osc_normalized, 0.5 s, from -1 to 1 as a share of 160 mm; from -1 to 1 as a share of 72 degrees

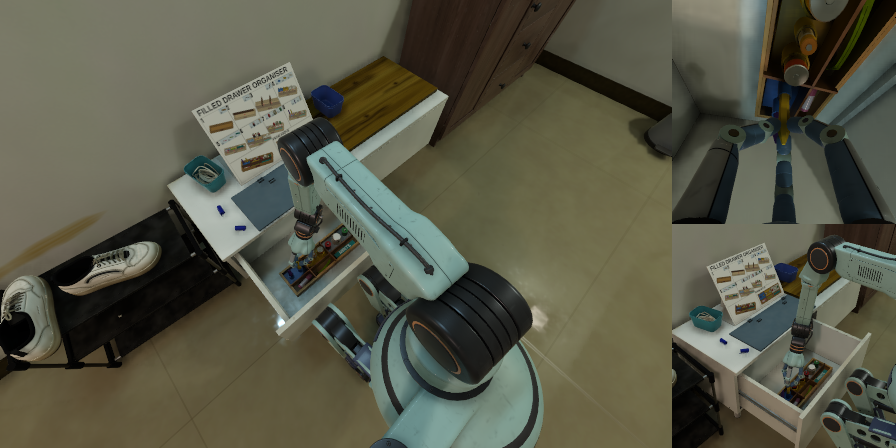R 414 48 103, -10 41 -90, -95 22 21, 9, tips 0 -13 147, 11 6 147, -10 6 146. Base. Camera 71 167 1048, 34 -32 -89, -68 -73 0

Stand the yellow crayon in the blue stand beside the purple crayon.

[0.000, 0.000, -0.074, 0.000, 0.000, 0.000, 1.00, 0.000, 0.000, 0.000, 0.000, 0.000, 0.000, 0.000, 0.000, 0.000, 0.000, 0.000, 0.000]
